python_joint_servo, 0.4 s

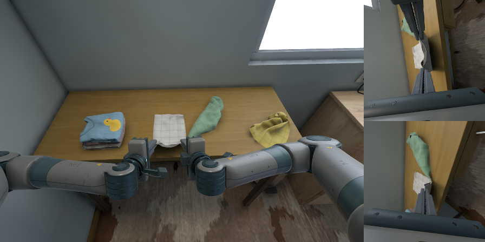R joints 51 28 -94 136 -5 -96 1, 518 -32 916, 79 20 -57, -59 0 -81, 2. L joints 52 36 -93 139 -5 -93 2, 520 87 917, 80 -18 -58, -59 0 -81, 2. Torso joints 765. Base. Head -3 49. Camera 133 -4 1488, 66 -3 -75, -5 -100 0
right.servo_j([0.897, 0.494, -1.633, 2.374, -0.091, -1.681, 0.024])
right.gripper.move(0.002)
left.servo_j([0.899, 0.634, -1.631, 2.428, -0.091, -1.620, 0.026])
left.gripper.move(0.002)
torso.move(0.765)
base.move(0.000, 0.000, 0.000)
head.move(-0.050, 0.851)

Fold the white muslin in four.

right.servo_j([1.016, 0.502, -1.433, 2.300, 0.400, -1.619, -0.023])
right.gripper.move(0.000)
left.servo_j([1.051, 0.639, -1.459, 2.350, 0.430, -1.555, -0.026])
left.gripper.move(0.000)
